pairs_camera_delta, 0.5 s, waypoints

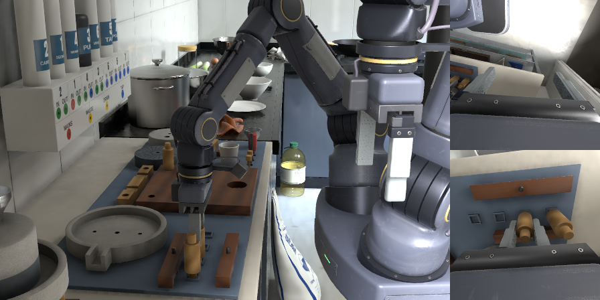R -54 169 1121, 1 95 30, -12 30 -95, 29. L 181 25 678, 1 95 30, 4 30 -95, 110. Base. Camera 565, 0 -95 -30

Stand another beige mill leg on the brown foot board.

R: position x=-18 y=-62 z=+23 rotation rx=+0.1 ry=+0.0 rz=+0.0 grip=-29 | L: position x=+0 y=+0 z=+0 rotation rx=-0.1 ry=+0.0 rz=+0.1 | base forward=+0 left=+0 turn_left=+0.0
